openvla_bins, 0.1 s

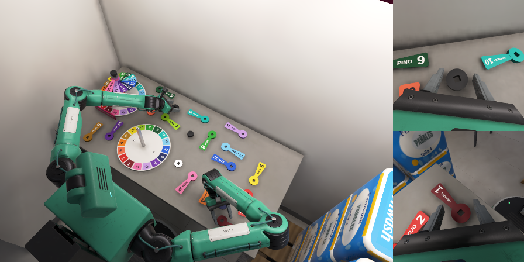R 124 409 1304, 26 94 23, -94 30 -18, 64. L -132 -150 1683, 59 2 81, 57 70 -43, 64. Base. Camera 1371, -1 -54 -84

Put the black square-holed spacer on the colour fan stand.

128 128 128 128 128 128 149 128 130 130 128 128 128 148 128 128 128
